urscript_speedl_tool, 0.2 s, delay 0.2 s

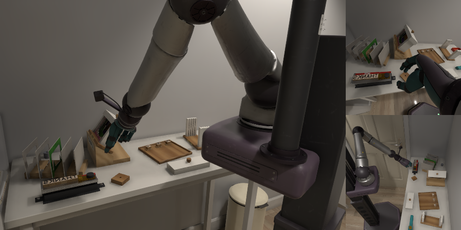R -198 353 787, -44 90 0, -2 -1 100, 34, tips 15 22 124, 23 71 125, 6 71 126, -10 40 66, -21 39 59. Base. Camera 533, 1 29 96, 100 -4 0

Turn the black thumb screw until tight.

speedl(in_tool([0.001, -0.001, -0.002, 0.00, 0.00, 0.00]), a=5)
rq_move(165)
set_thumb([0.000, 0.000, 0.000])
set_index([0.000, 0.000, 0.000])
set_middle([0.000, 0.000, 0.000])
set_ring([0.000, 0.000, 0.000])
set_little([0.000, 0.000, 0.000])
set_base([0.000, 0.000, 0.00])
